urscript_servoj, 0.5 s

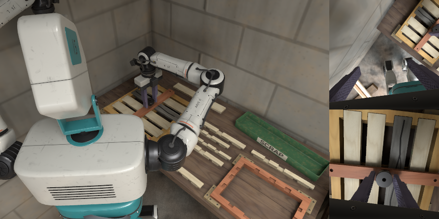R joints 104 36 -97 92 -78 91 -167, 492 -170 70, 0 0 -100, 67 -74 0, 49. L joints 157 16 -130 69 -29 105 -143, 415 149 365, 0 0 -100, 0 -100 0, 128. Torso joints 212. Base. Camera -392 -208 858, 72 -3 -69, -4 -100 -1
servoj([1.8200, 0.6209, -1.6946, 1.5982, -1.3675, 1.5883, -2.9122]) # right
rq_move(158) # right
servoj([2.7328, 0.2867, -2.2700, 1.2058, -0.5095, 1.8340, -2.4904]) # left
rq_move(0) # left
set_torso([0.212])
set_base([0.000, 0.000, 0.0000])

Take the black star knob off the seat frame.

servoj([1.8675, 0.6152, -1.7553, 1.5967, -1.3297, 1.5553, -2.1560]) # right
servoj([2.7323, 0.2835, -2.2691, 1.1969, -0.5088, 1.8402, -2.4924]) # left
set_torso([0.210])
set_base([0.000, 0.000, 0.0003])
